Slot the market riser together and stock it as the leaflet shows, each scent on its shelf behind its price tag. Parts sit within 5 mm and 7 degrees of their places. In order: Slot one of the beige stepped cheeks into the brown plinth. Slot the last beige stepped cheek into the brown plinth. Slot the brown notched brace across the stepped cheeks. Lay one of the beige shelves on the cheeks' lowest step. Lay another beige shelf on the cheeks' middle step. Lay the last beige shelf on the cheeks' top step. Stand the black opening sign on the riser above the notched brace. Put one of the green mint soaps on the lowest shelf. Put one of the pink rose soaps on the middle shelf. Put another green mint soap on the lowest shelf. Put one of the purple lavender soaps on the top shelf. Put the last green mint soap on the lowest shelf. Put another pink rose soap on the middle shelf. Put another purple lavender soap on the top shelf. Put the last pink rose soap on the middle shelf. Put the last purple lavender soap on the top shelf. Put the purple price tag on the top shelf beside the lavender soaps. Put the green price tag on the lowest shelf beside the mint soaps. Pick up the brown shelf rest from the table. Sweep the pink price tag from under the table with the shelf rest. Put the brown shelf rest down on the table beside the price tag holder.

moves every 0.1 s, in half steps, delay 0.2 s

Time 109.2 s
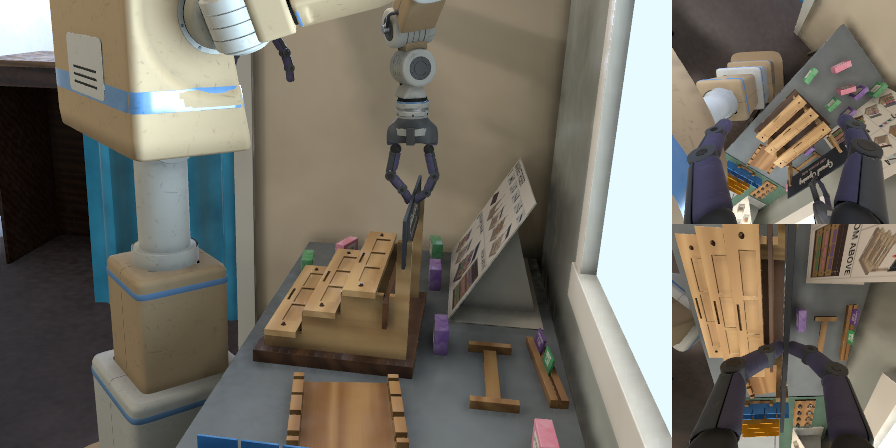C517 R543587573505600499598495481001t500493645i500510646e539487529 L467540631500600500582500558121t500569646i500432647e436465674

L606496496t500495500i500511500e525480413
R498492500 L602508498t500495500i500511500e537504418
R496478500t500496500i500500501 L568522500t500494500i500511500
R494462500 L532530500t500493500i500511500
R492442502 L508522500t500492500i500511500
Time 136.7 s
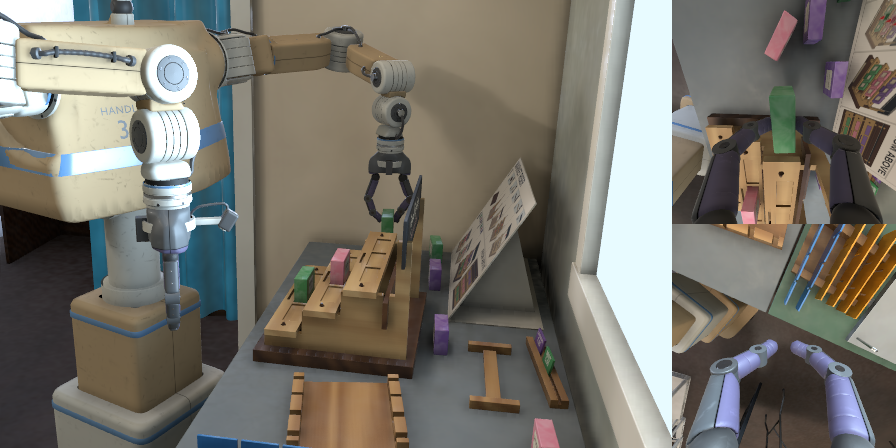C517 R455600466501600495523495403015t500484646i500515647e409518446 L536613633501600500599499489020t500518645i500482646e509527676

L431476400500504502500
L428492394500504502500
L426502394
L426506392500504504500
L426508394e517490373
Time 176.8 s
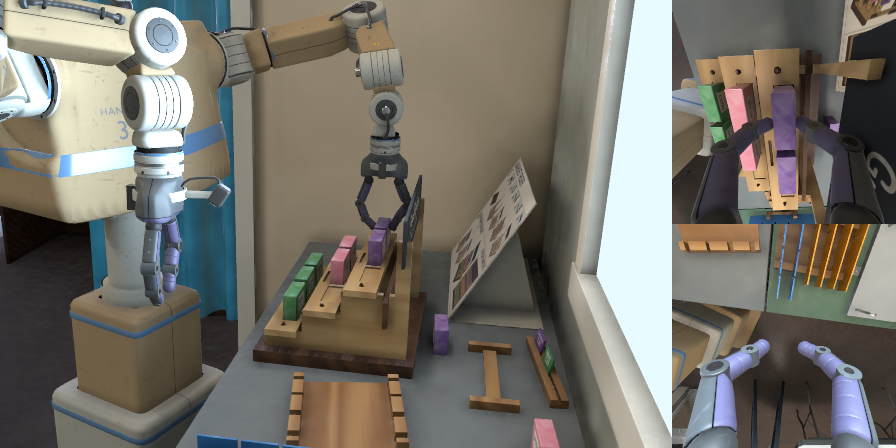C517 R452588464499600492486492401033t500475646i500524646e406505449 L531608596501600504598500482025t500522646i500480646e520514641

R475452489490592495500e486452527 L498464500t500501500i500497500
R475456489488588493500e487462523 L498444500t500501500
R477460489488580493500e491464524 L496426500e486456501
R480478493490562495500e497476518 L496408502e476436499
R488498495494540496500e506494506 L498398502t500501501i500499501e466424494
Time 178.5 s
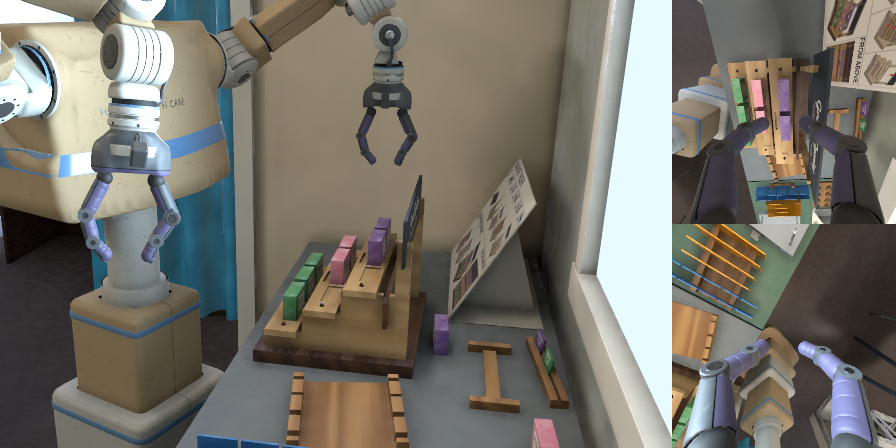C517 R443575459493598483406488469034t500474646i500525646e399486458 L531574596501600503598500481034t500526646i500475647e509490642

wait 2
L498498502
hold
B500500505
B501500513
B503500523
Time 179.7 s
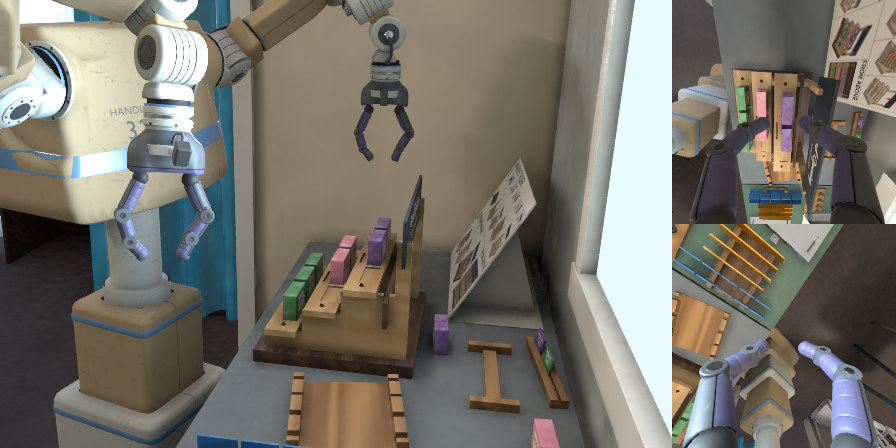C517 R456575462495598483409488460034t500474646i500525646e412486457 L530575607501600504600500491034t500526646i500475647e503490651

B507502570
B507502575
B507502576
B508502578
B508502581
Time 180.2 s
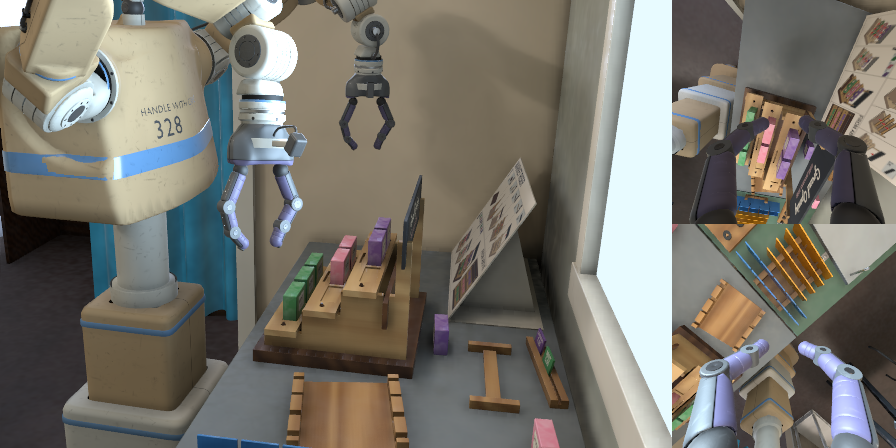C517 R486575476499598482422488439034t500474646i500525646e445486460 L522574635500600504599500516034t500526646i500475647e485490671

B508502580
B508502578
B508501578
B507501572
B506502566
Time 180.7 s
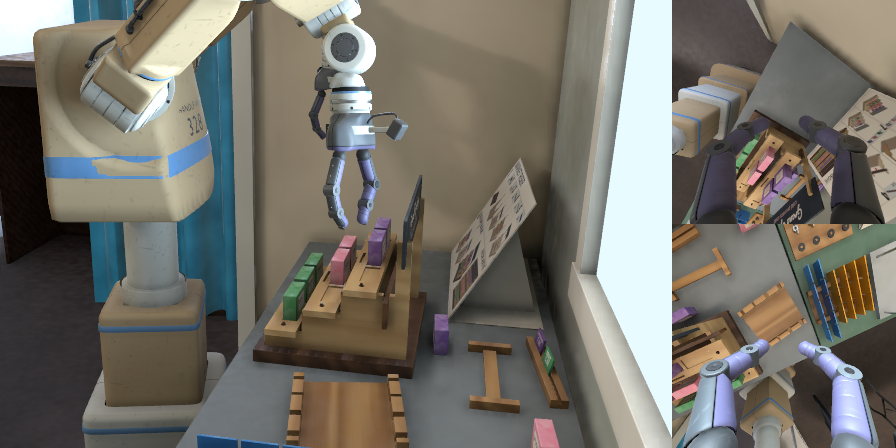C517 R516575502504598482444488418034t500474646i500525646e482486475 L503574665499600503589500545034t500526646i500475647e457490688

B506502562
B506501554
B505501546
B504501539
B503500529
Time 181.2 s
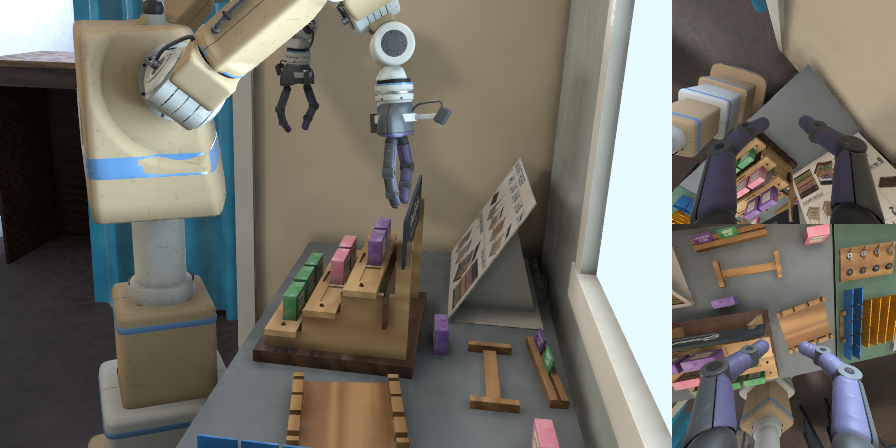C517 R534575530509598484465488407034t500474646i500525646e507486494 L481574684498600503576500565034t500526646i500475647e432490695

B502500520
B501500510
hold
hold
R498498496
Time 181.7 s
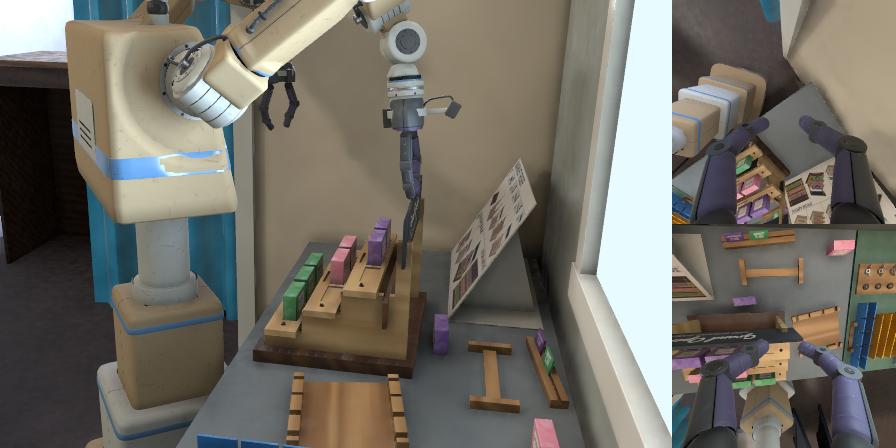C517 R539575542510598485475488404034t500474646i500525646e516486504 L472574690498600503569500573034t500526646i500475647e421490696

R501496490500506498500
R505500478500516496500
R510530459500528494500
R515562441500540492500
R522580429501548490500
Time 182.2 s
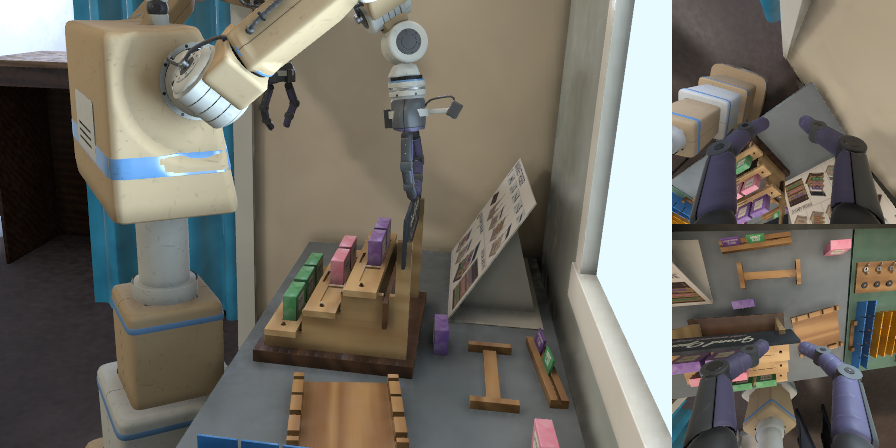C517 R540575539511598484469488406034t500474646i500525646e516487502 L472574690498600503569500573034t500526646i500475647e421490696

R526584423501552486500
R528586421501554486500
R528584423503552486500
R532580424503550484500e511576455
R536578420501550484500e507584452
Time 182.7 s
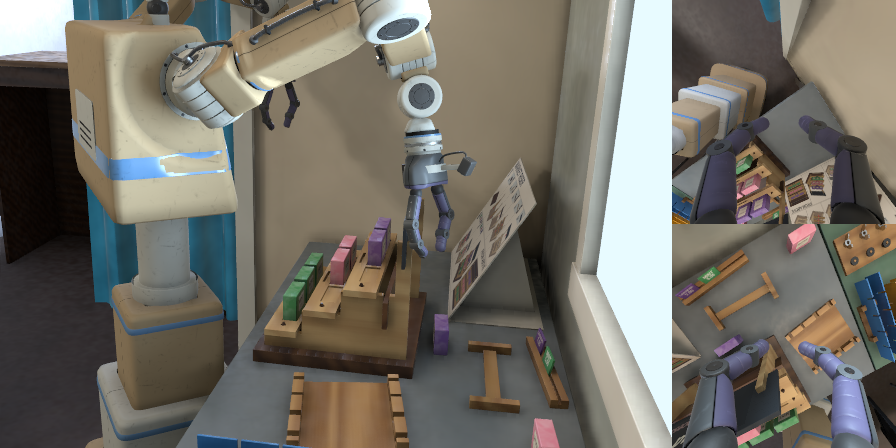C517 R547596521511597480431493428034t500474646i500525646e522501491 L472574690498600503569500573034t500526646i500475647e421490696

R543578418501550484500e502584458
R548574421503548482500e496576464
R552568421503546482500e494568472
R556562421503544484500e497562484
R564556421501542484500e500558498 Le506502498
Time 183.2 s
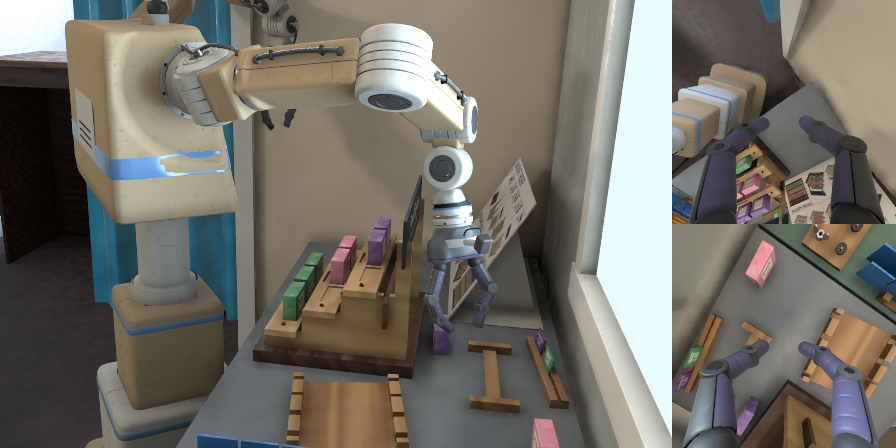C517 R558619499513596476405505468034t500474646i500525646e523522479 L472574690498600503569500573034t500526646i500475647e421490696

R571550420501540484500e509552515
R572538428503532486500
R572530438503526488500
R550528461501516490500
R525528485
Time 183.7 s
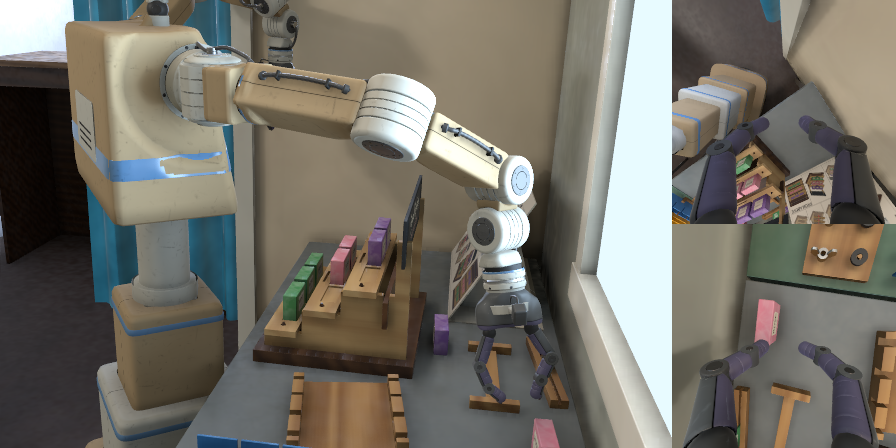C517 R576634478515595472402517505034t500474646i500525646e524537480 L472574690498600503569500573034t500526646i500475647e421491696

R510516497500500496500
hold
R498496502
hold
hold
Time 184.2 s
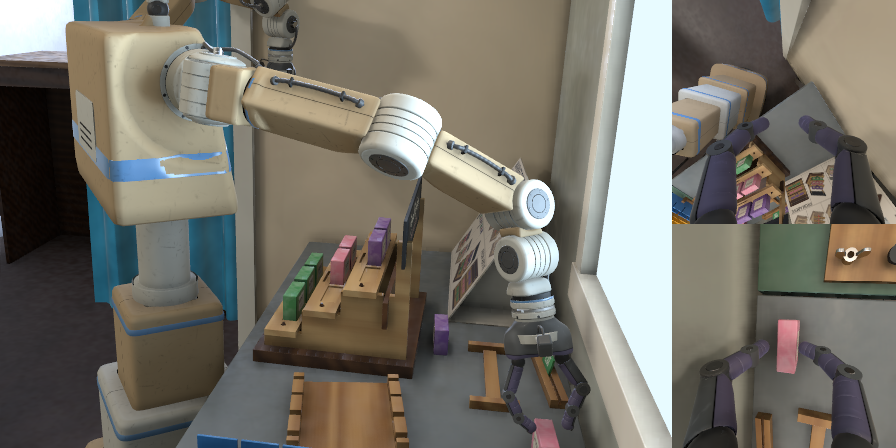C517 R584641472516595472403520513034t500474646i500525646e527543487 L472574690498600503569500573034t500526646i500475647e421491696

hold
R496496504
R498494506
hold
hold
R496496502
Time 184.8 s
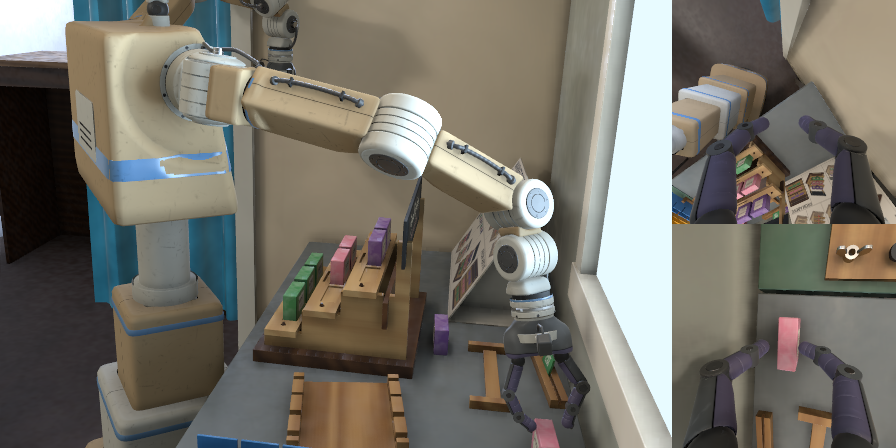C517 R584640472517595472403521513034t500474646i500525646e527543487 L472574690498600503569500573034t500526646i500475647e421491696

hold
Rt500504500i500496500
R494500502
R494506502t500504500
R494522502t500504500i500496500
R496532502t500504500i500496500
R496522502t500504500i500496500
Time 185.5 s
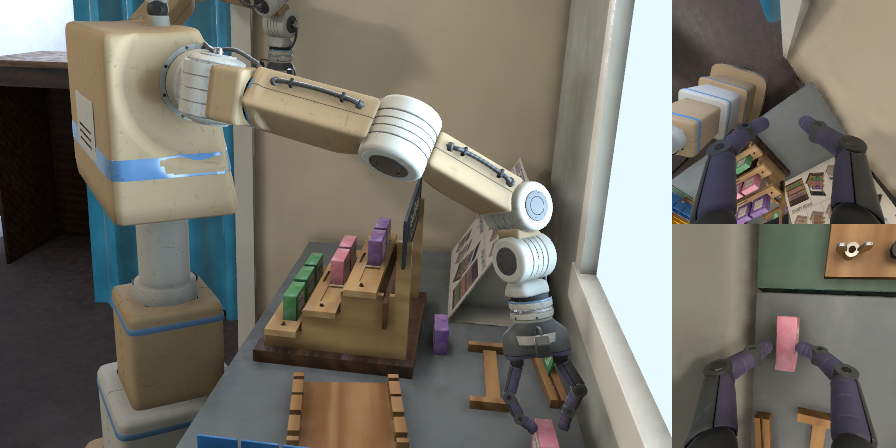C517 R583642473516595472403521513026t500478646i500521646e527544487 L472574690498600503569500573034t500526646i500475647e421490696

Rt500503499i500496499
Rt500510496i500485495
R496494500t500518492i500476489
R488482505t500519491i500473487
R475466513498502502500t500519492i500472487
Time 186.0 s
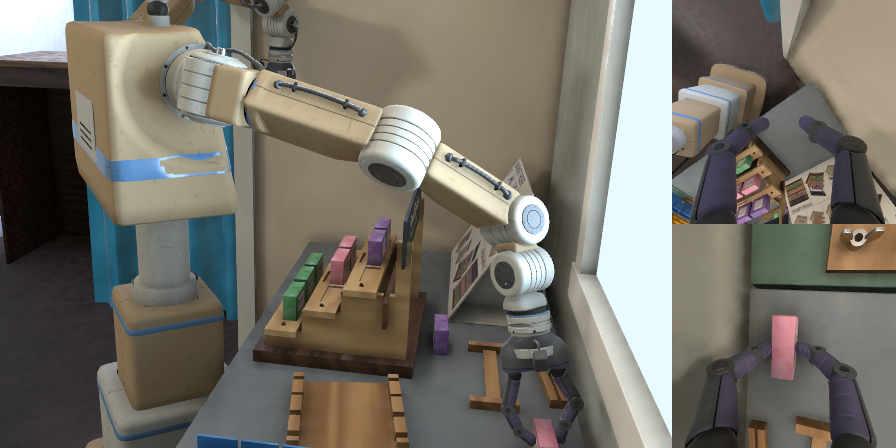C517 R583647473516595472403521513022t500481646i500519646e527548490 L472574690498600503569500573034t500526646i500475647e421490696

R448450527496502506500t500518493
R424442542496502508500
R411436551496502508500
R407436557495504510500
R404436563495504512500e504462502
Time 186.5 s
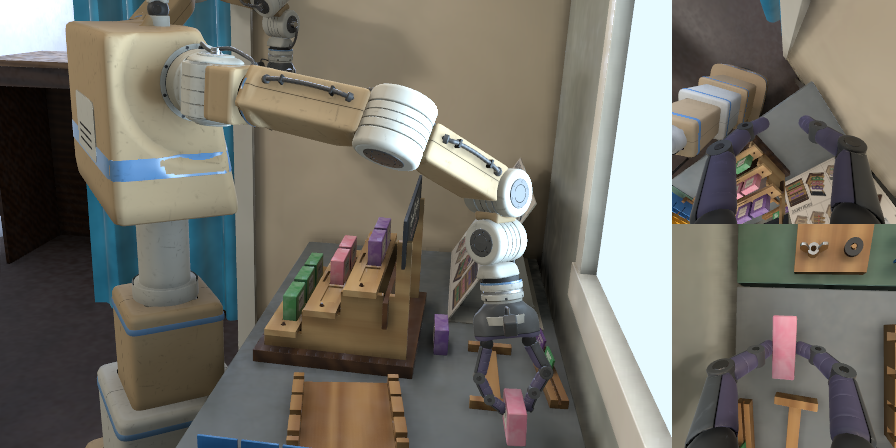C517 R571636480513594469402518513020t500482645i500519646e524539481 L472574690497600503569500573034t500526646i500475647e421491696

R404436567495504512500e513448521 Le506500500
R406438569e518436537
R406440571496504508500e521434549
R408442575498504508500e522432567
R409444579498504508500e521434583
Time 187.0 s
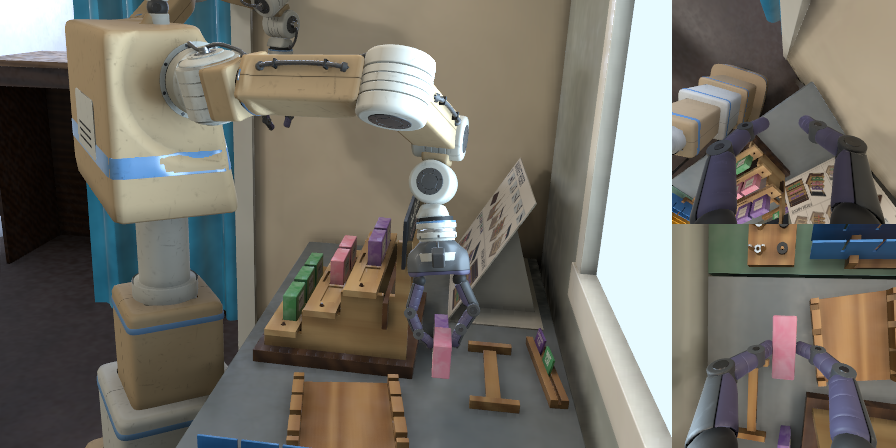C517 R546620497507594466402513515020t500482645i500519646e524527480 L472574690497600503569500573034t500526646i500475647e421490696

R413446583e517432597
R417450590e510438605
R423456594500504502500
R428462600500504498500e495454620
R434468609502502496500e483454629
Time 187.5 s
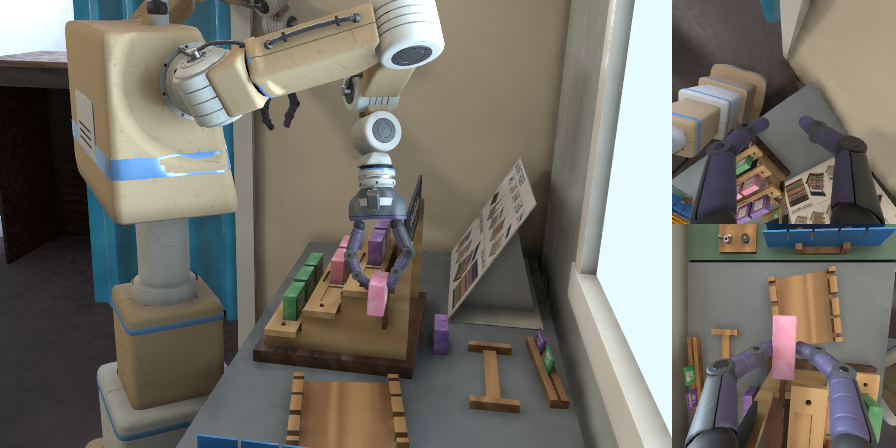C517 R523606520504593465402511516020t500482645i500519646e528509502 L472575690497600503569500573034t500526646i500475647e421490696

R440476615504502494500e473466627
R451490617507502490500e469486618
R462506612509500488500e468506612
R473542585507500490500e481540597
R485572547506500494500e496564568
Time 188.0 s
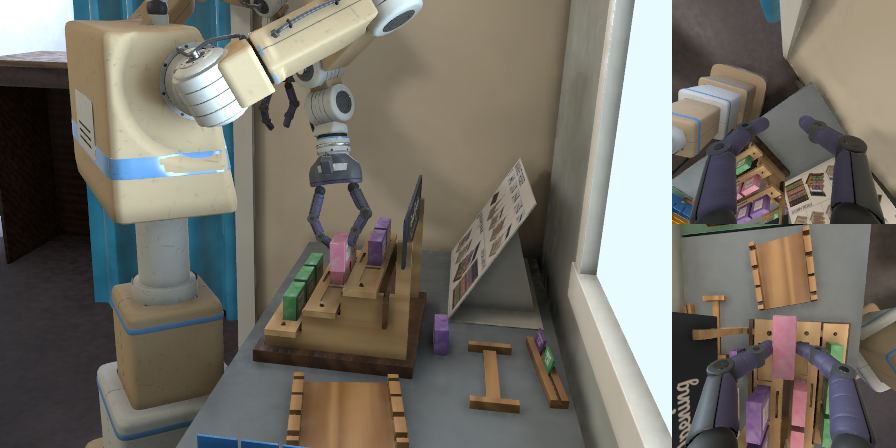C517 R509601550512594468403518518020t500482645i500519646e523499535 L472575690498600503569500573034t500526646i500475647e421490696

R493576522e504562542
R496556504
R496530498
hold
hold
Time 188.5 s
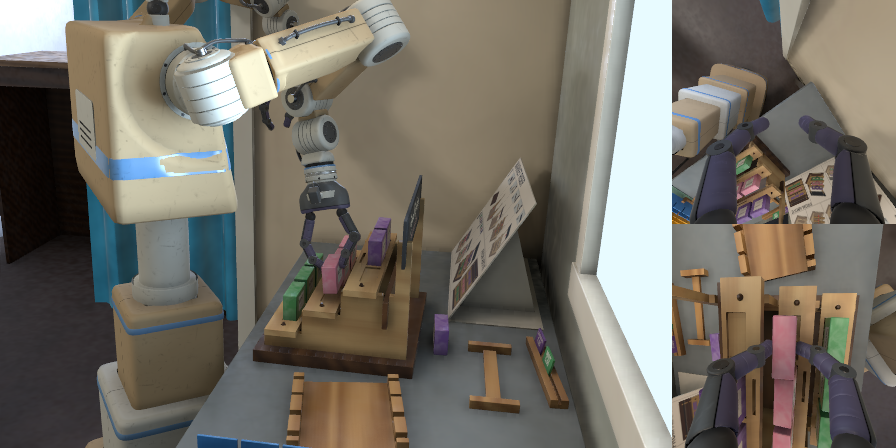C517 R506617560515594470404521518020t500482645i500519646e521512553 L472575690498600503569500573034t500526646i500475647e421490696

hold
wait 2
R500498496
R500500494
hold
R498498496
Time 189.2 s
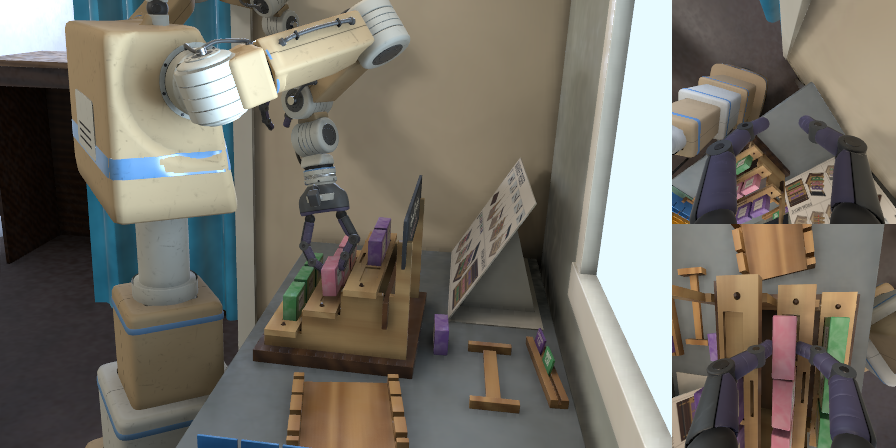C517 R506617560515594471404521518020t500482645i500519646e521513553 L472575690498600503569500573034t500526646i500475647e421490696

hold
hold
R500502496498502508500
R502504496497504514500
R502506496
R500506498
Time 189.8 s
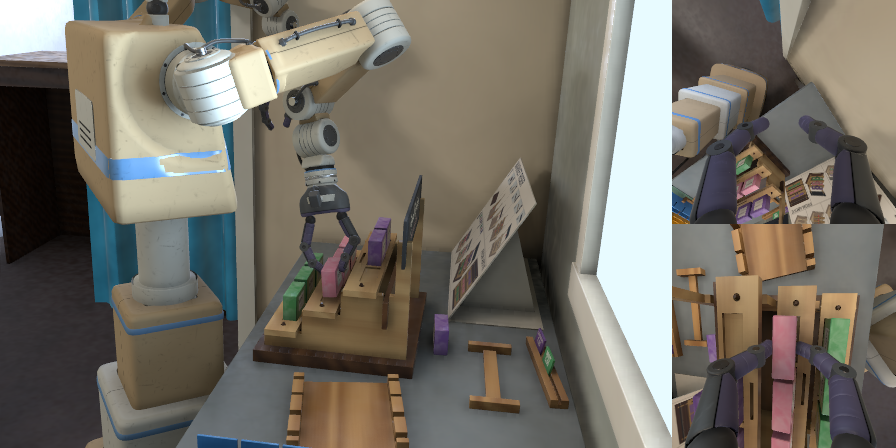C517 R506618560513595470404519519020t500482645i500519646e522514552 L472575690498600503569500573034t500526646i500475647e421490696

R498504498
R498504498
R498504498
hold
hold
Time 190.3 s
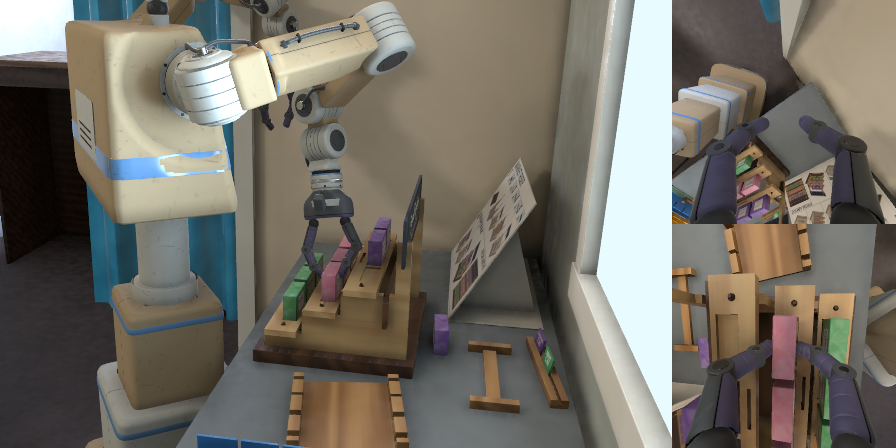C517 R507620560509595469403515520020t500482645i500519646e523516551 L472575690498600503569500573034t500526646i500475647e421490696

Rt500513495i500478491
Rt500504499i500492498
Rt500499500i500501500
Rt500497500i500503500
Rt500496500i500505500
R498494498
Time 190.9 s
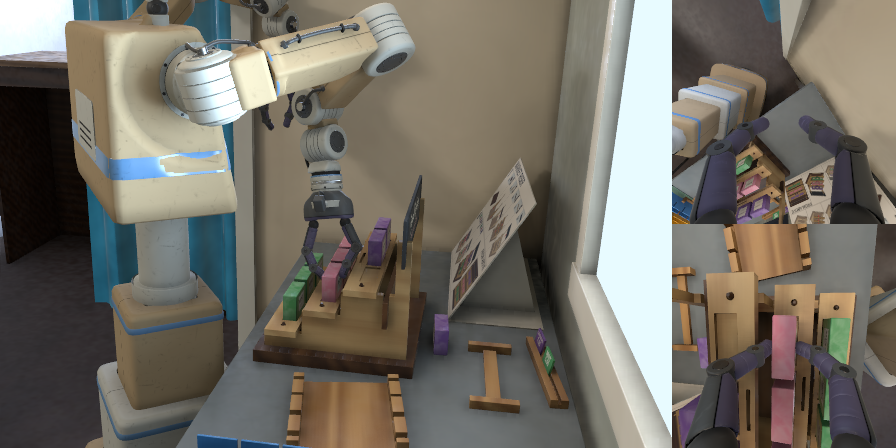C517 R507620560509595469403515520023t500480646i500520646e523516551 L472575690498600503569500573034t500526646i500475647e421490696

R498478498
R500456498t500498500
R504430498t500498500i500501500
R510406497t500498500i500501500
R526394497504500502500
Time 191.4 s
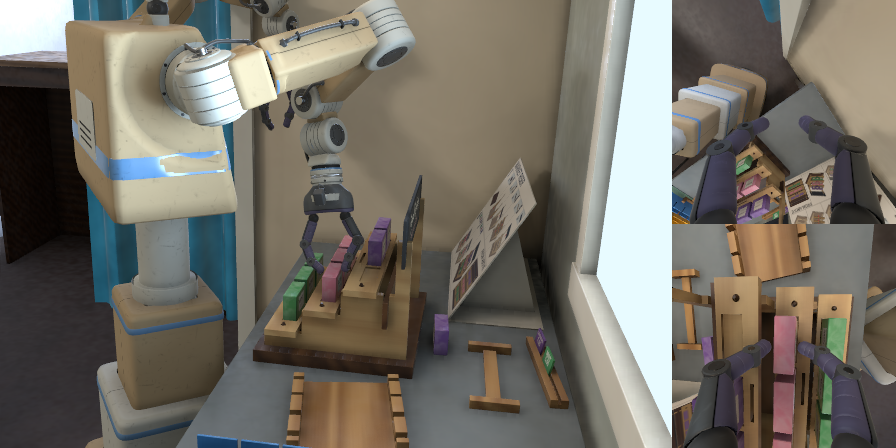C517 R507616560509595470403515520031t500476646i500524646e523512550 L472575690498600503569500573034t500526646i500475647e421490696

R546388499508498504500e486418423
R568398498512496505500
R586416499514494507500
R604436498516494507500
R616454500520494505500
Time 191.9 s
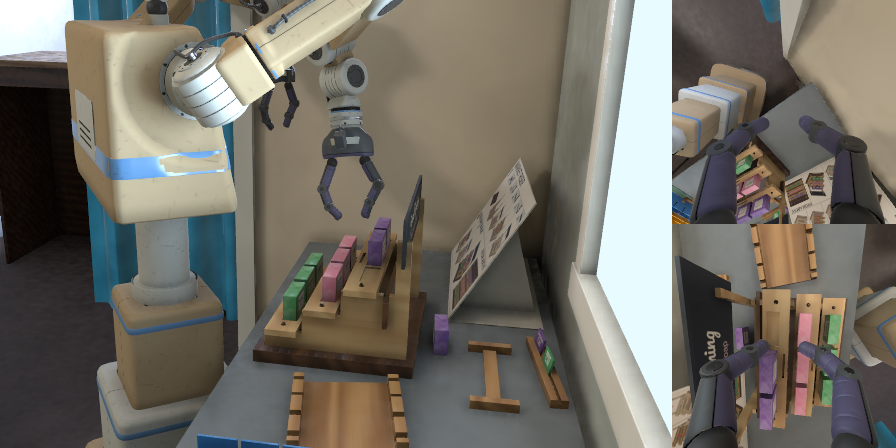C517 R517589560508597476403512519034t500475646i500525647e520492532 L472574690498600503569500573034t500526646i500475647e421490696

R618474501520492505500
R614492498520492505500e513516489
R600524498518494503500e522534499
R578556498514496499500e534558504
R546580499508498498500e536570504
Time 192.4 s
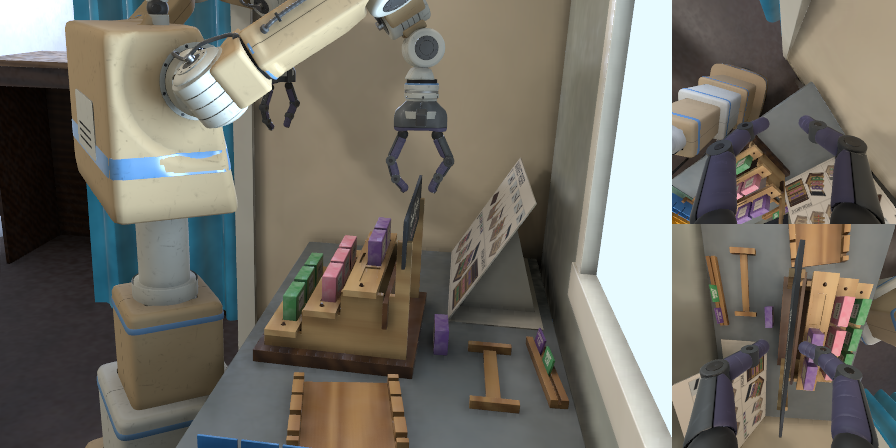C517 R547579561500600493401501514034t500474646i500525647e522492519 L472574690498600503569500573034t500526646i500475647e421490696

R518588499e532572502
R502588498
R498588500e522566503
R496590500e520570505
R498588500
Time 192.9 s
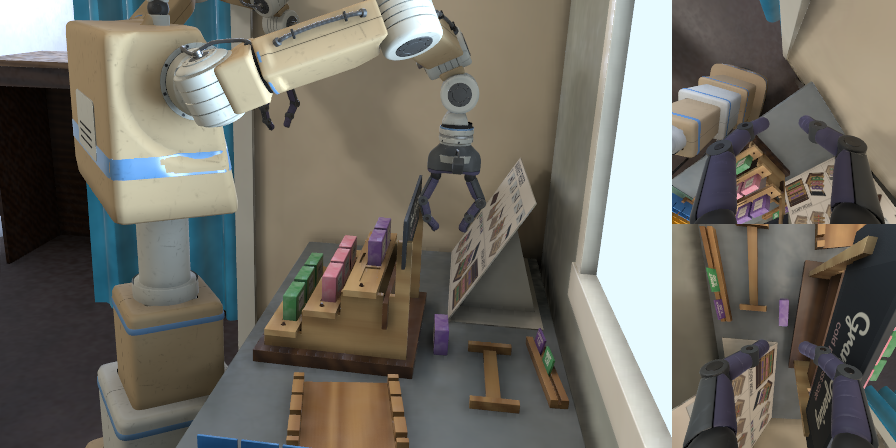C517 R559599561499600499401499512034t500474646i500525647e530508519 L472574690498600503569500573034t500526646i500475647e421490696

R498586498
R496588498
R496586500
R496582500e499570514
R498568498
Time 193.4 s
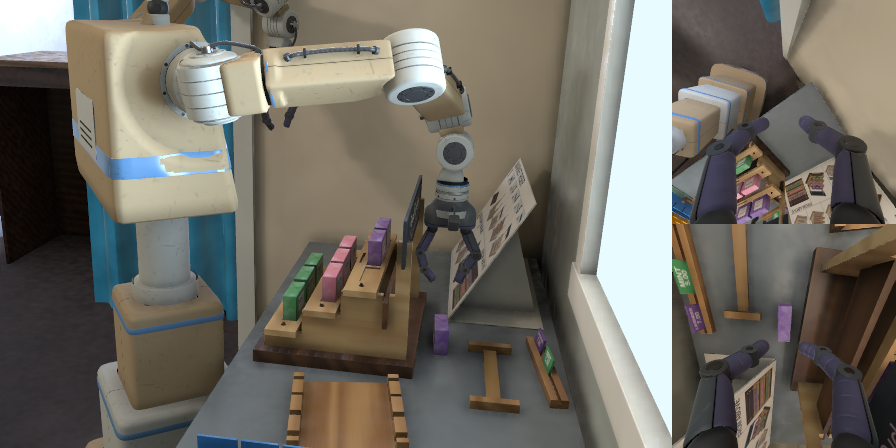C517 R559624561500600499401500512034t500474646i500525647e533525522 L472574690498600503569500573034t500526646i500475647e421490696

R498550498
R496526500
hold
hold
hold
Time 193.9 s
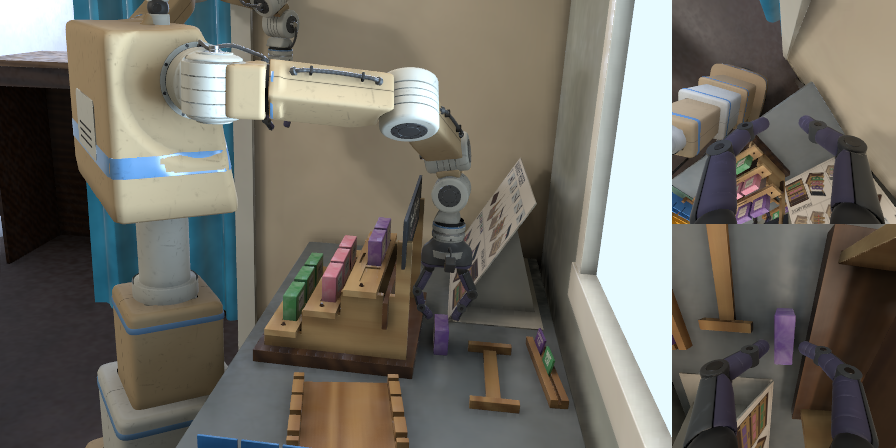C517 R559641561500600499401500512034t500474646i500525647e533538525 L472574690498600503569500573034t500526646i500475647e421490696

hold
R498498498
hold
hold
R498496500
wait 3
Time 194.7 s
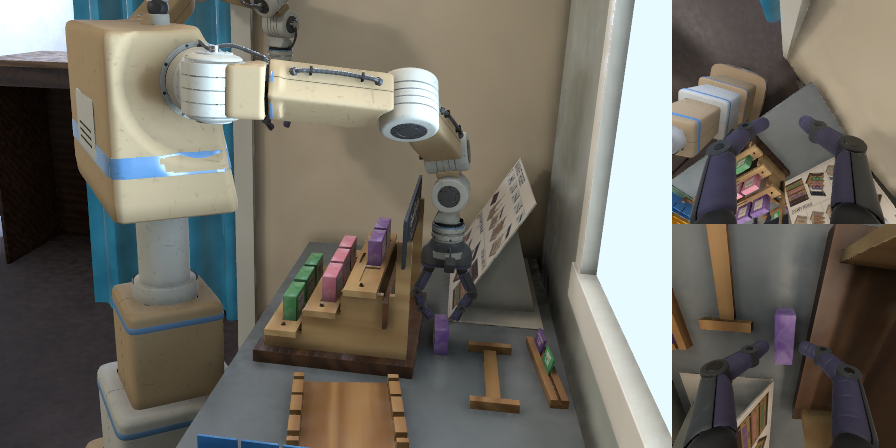C517 R559641562500600500401500512034t500474646i500525647e533538525 L472574690498600503569500573034t500526646i500475647e421490696

R496514498t500504500i500495500
R496530498
R498528498t500504500
R498518498t500504500i500495500
Rt500504500i500495500
Rt500504500i500498500
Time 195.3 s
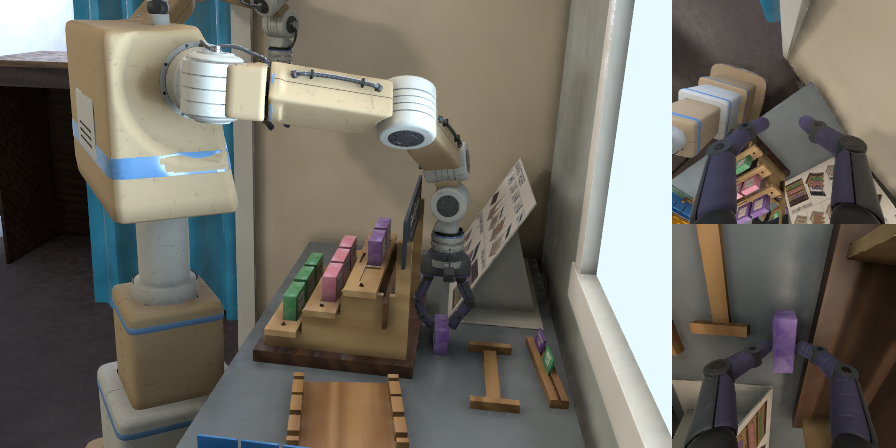C517 R559646561500600500401500512026t500478646i500521647e532542526 L472574690498600503569500573034t500526646i500475647e421490696

Rt500503499i500494498
R498496498t500511496i500483493
R498480498t500517492i500473487
R498458500t500519492i500472487
R496430500t500519492i500472487
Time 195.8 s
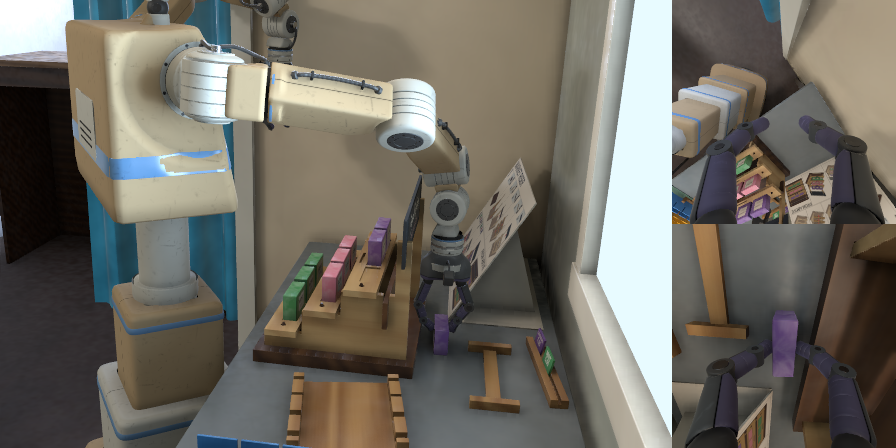C517 R559646561500600500401500512021t500481646i500518646e532543527 L472574690498600503569500573034t500526646i500475647e421490696

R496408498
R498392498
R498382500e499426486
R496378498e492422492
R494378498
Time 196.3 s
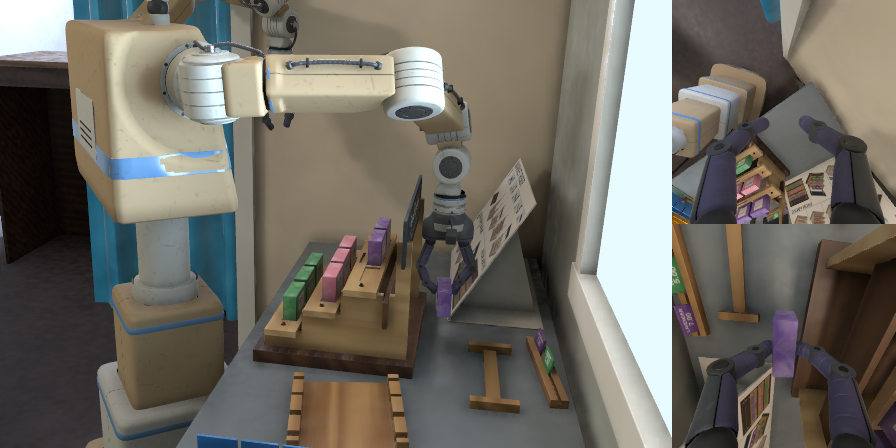C517 R559624561501600500401501512020t500481645i500518646e534530521 L472574690498600503569500573034t500526646i500475647e421490696

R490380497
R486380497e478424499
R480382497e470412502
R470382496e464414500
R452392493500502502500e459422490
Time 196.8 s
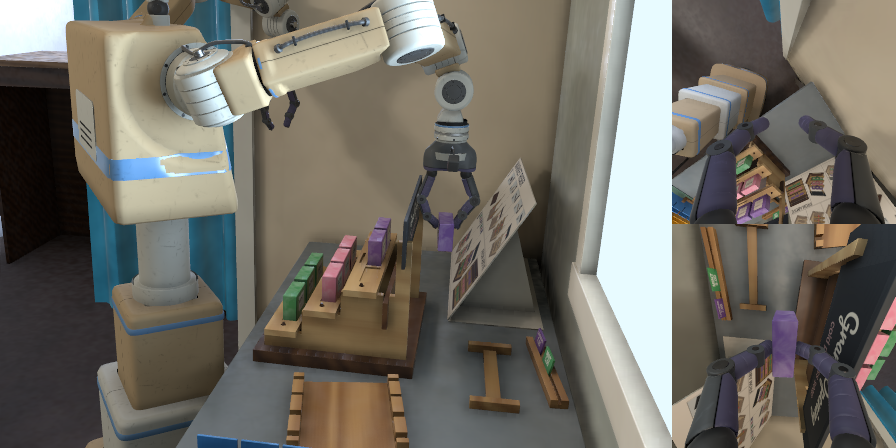C517 R557592561501600500401501512020t500481645i500518646e530509516 L472574690497600503569500573034t500526646i500475647e421490696

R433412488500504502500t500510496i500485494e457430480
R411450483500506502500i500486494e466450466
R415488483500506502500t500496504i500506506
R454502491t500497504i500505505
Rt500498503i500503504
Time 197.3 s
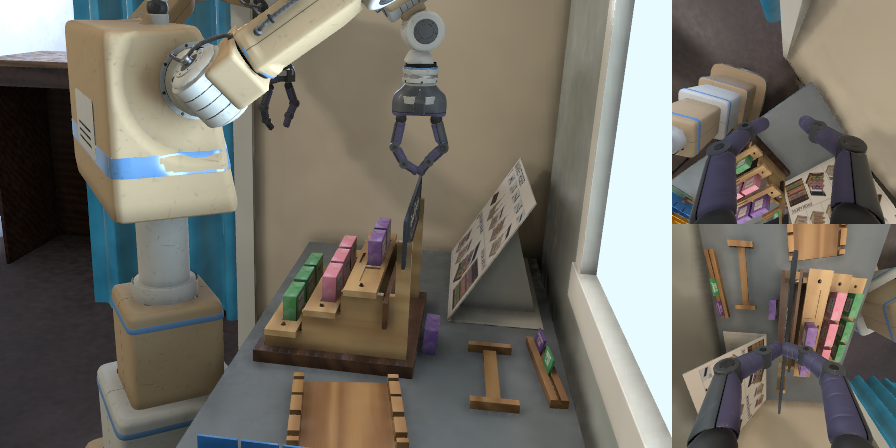C517 R540571559502600501401501515000t500492642i500503642e519489509 L472574690498600503569500573034t500526646i500475647e421490696

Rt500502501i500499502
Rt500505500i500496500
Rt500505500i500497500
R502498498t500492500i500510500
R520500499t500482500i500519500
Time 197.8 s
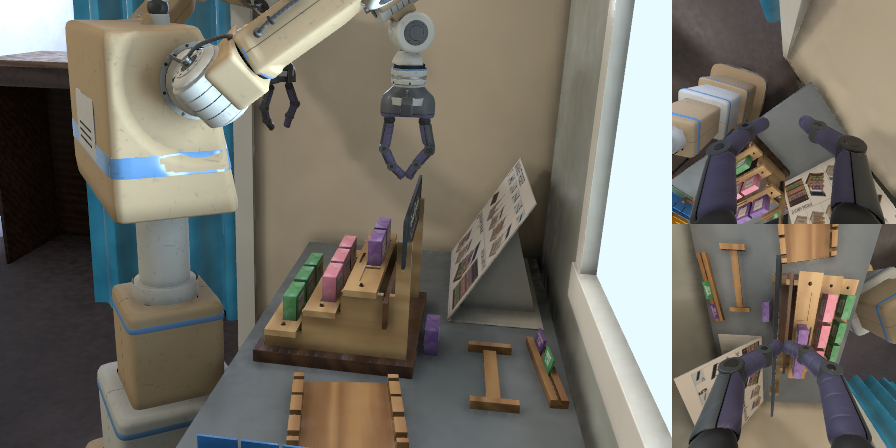C517 R537572558500600500401500516000t500492646i500506647e519489507 L472575690498600503569500573034t500526646i500475647e421490696

R540504500502502502500
R564512502i500513500
R580528502502502502500
R584552503502502504500
R572574502
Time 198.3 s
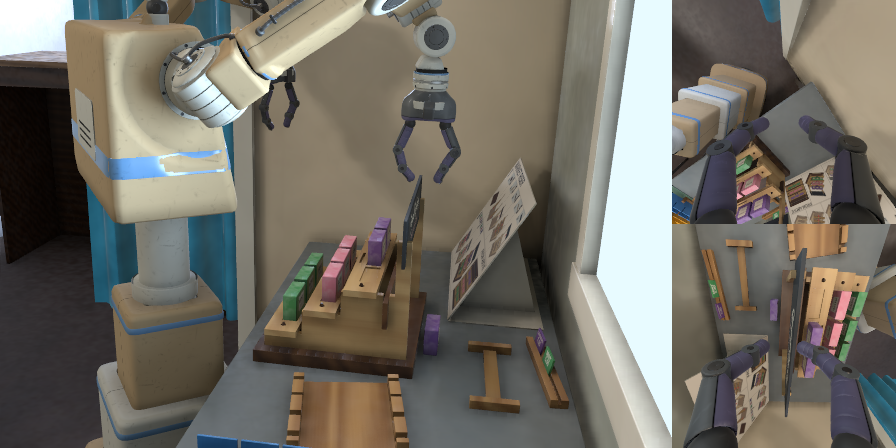C517 R548574559498600501401498517033t500475646i500524647e521491510 L472574690498600503569500573034t500526646i500475647e421490696

R550594501502502500500
R524604499e533580512
R506608498e532588506
R494606500e524582505
R486600501e516572503
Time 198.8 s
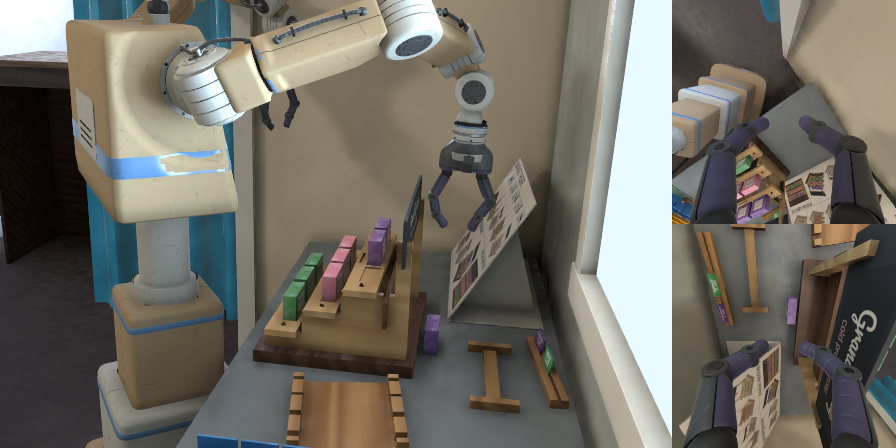C517 R563598560495600502402495518035t500474646i500526647e529507520 L472574690498600503569500573034t500526646i500475647e421490697

R480596503e512570503
R476588503e506560508
R474582503e506554508
R472578502
R476570503
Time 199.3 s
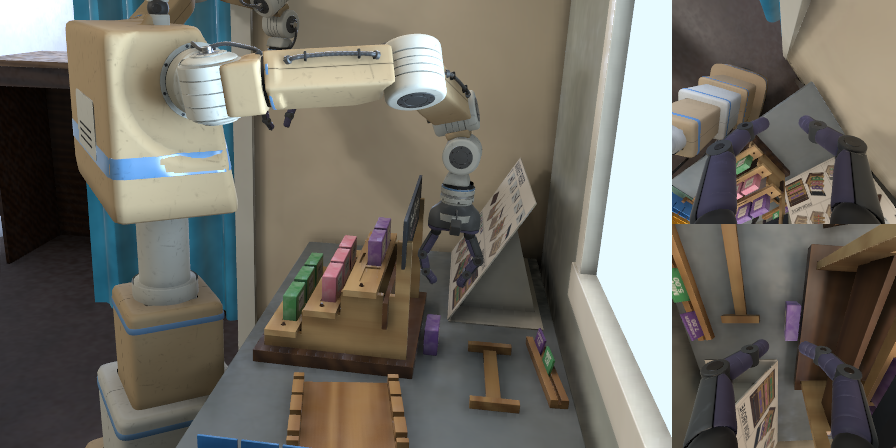C517 R559625560496600502402495518035t500474646i500526647e533526520 L472575690498600503569500573034t500526646i500475647e421490696

R482556503
R488538501
hold
R496502500
hold
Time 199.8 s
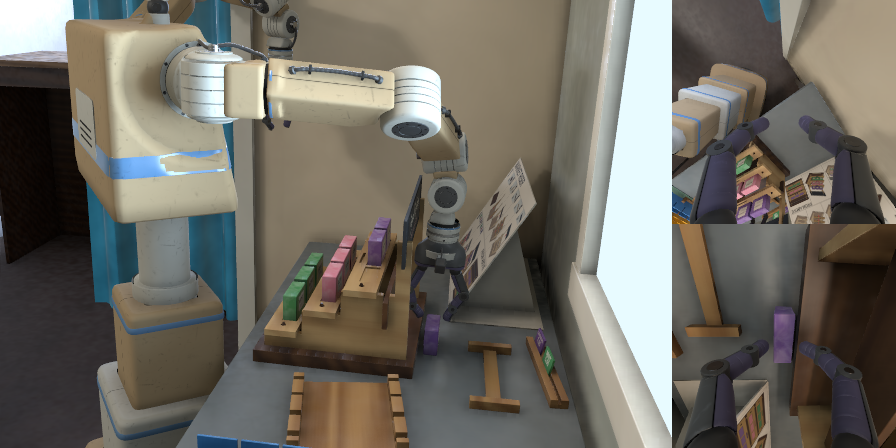C517 R554641561496600502402496518035t500474646i500526647e533537522 L472574690498600503569500573034t500526646i500475647e421490697

hold
R498496498
hold
R498496496
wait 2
R498512498498500502500t500503500i500497500
R498528500496500502500t500506500i500494500
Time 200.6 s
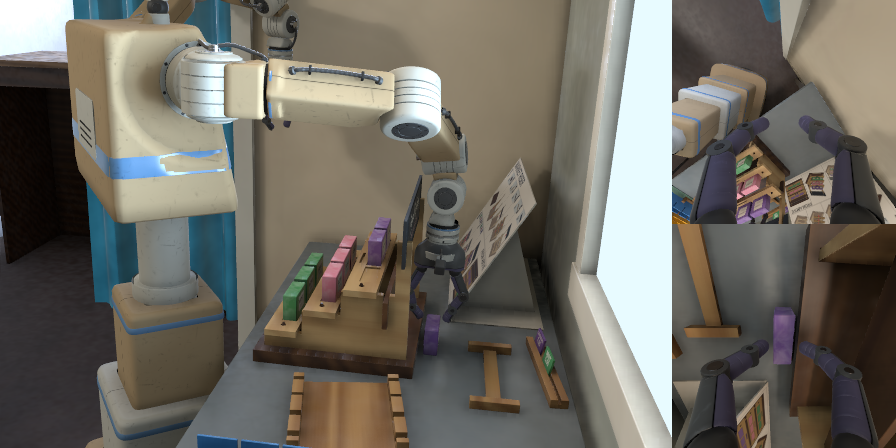C517 R554641561496600503402496518035t500474646i500526647e533537522 L472574690498600503569500573034t500526646i500475647e421490697

R498528500
R498518498t500506500i500494500
Rt500506500i500494500
R496500498t500501500i500499500
Rt500508497i500488496
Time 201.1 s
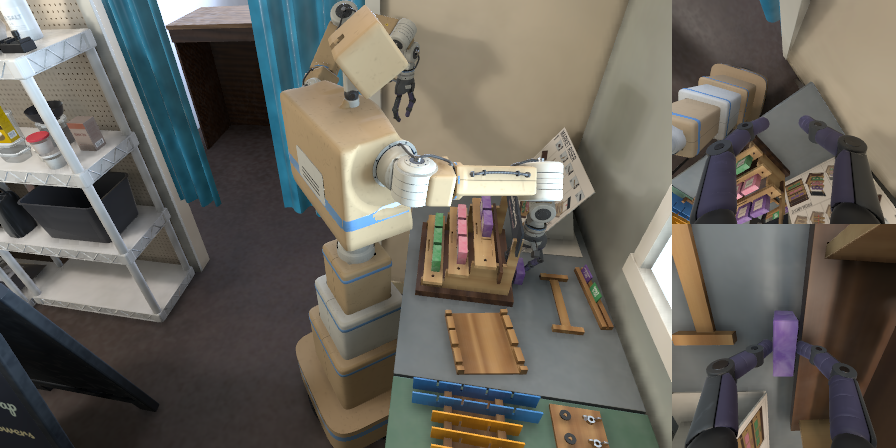C540 R627746470495600501403495522024t500480647i500520647e604641435 L550674602498600503572500570034t500526646i500475647e499590610

R498496500t500515493i500478490
R502480498t500521491i500471486
R508456496t500519491
R516428494t500520491i500471486
R522404492
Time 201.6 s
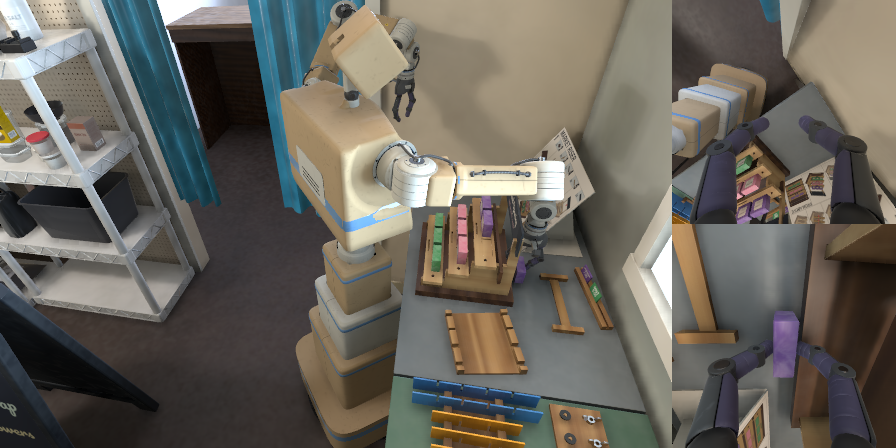C540 R628744469495600501403495522020t500482646i500518646e604640434 L550674602498600503572500570034t500526646i500475647e499590610

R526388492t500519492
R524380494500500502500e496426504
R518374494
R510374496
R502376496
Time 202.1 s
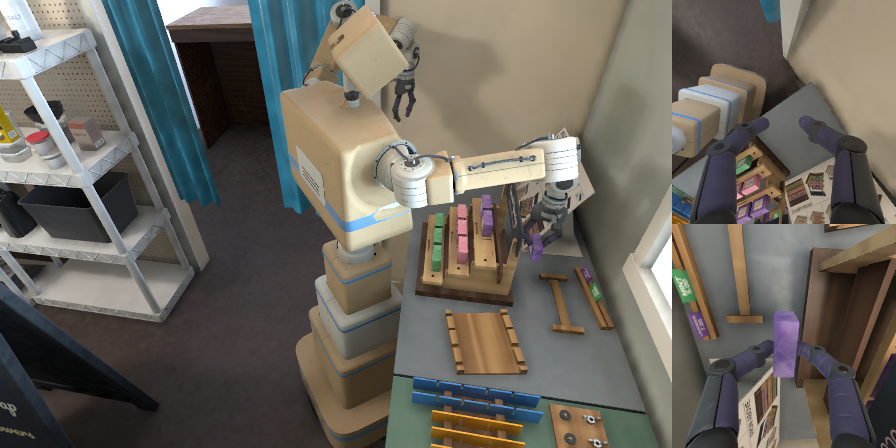C540 R634716468495600501403495522020t500482646i500519646e604624430 L550674602498600503572500570034t500526646i500475647e499590610

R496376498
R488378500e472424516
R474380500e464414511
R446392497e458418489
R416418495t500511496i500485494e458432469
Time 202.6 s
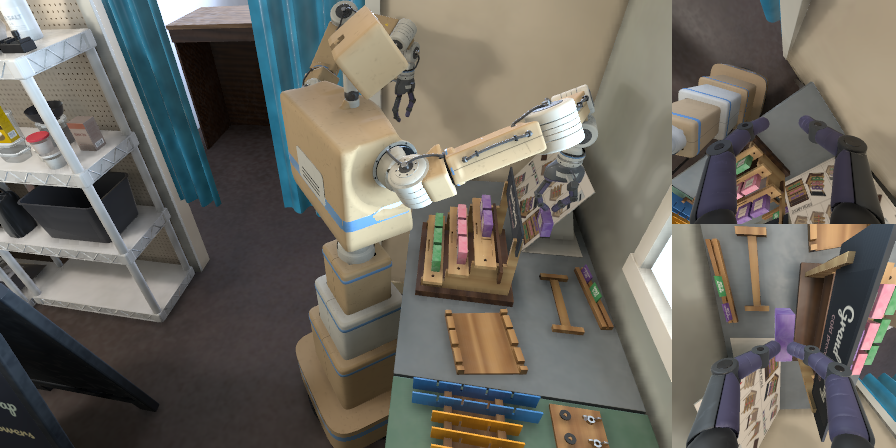C540 R634683468496600502403495522000t500493642i500504641e599604429 L550674602498600503572500570034t500526646i500475647e499590610

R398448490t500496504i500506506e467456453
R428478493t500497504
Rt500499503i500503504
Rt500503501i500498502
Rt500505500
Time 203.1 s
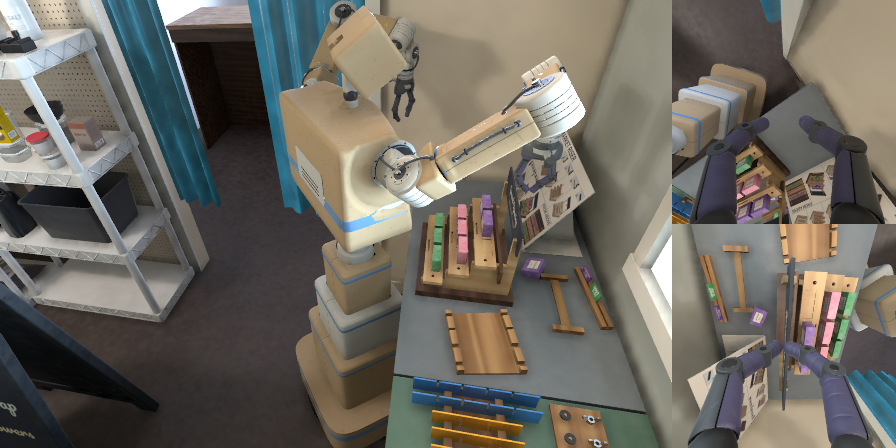C540 R616668466496600501403496522002t500490646i500508646e590588420 L549674602498600503572500570034t500526646i500475647e499590610

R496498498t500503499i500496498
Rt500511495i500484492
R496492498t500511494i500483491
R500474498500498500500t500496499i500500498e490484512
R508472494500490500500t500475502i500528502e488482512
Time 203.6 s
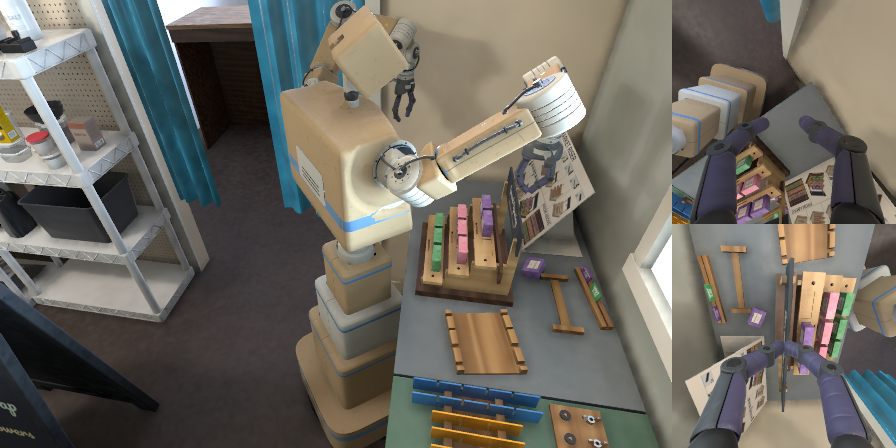C540 R616668467495600501403495522000t500494646i500506646e590589420 L549674602498600503572500570034t500526646i500475647e499590610

R524510484500472498500t500462501i500541501e502502506
R540552475502454496500t500468501i500540501
R548580471502444496500t500478499
R552596473502440496500i500510499e540562503
R550600481502440496500e544576507
